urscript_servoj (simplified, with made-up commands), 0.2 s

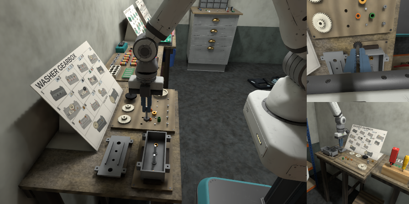R joints -6 31 114 -1 34 -88, 541 48 113, 1 -1 -100, -100 -8 -1, 6. Torso joints 541. Base. Camera 429 581 517, 13 -81 -57, -99 -17 1
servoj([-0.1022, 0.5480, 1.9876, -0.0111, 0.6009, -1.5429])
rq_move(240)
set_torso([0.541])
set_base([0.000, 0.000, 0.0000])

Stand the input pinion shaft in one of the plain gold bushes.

servoj([-0.2098, 0.5249, 2.0092, -0.0023, 0.6048, -1.4430])
rq_move(254)
